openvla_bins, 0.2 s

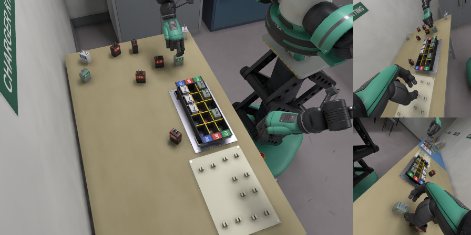R 3 -295 1291, 1 61 79, 32 75 -58, 36, tips 15 21 125, 24 73 125, 7 72 126, -10 40 66, -22 39 60. L 283 54 888, -4 58 82, 88 40 -24, 13, tips 15 -33 124, 24 -61 126, 6 -61 125, -10 -41 66, -22 -39 60. Base. Camera 1751, 0 -59 -80

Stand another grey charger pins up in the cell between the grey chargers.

132 134 138 128 128 128 96 128 128 128 128 128 128 128 128 128 128 128 128 128 128 128 128 128 128 128 128 128 36 128 128 128 128 128 128 128 128 128 128 128 128 128 128 128 128 128 128
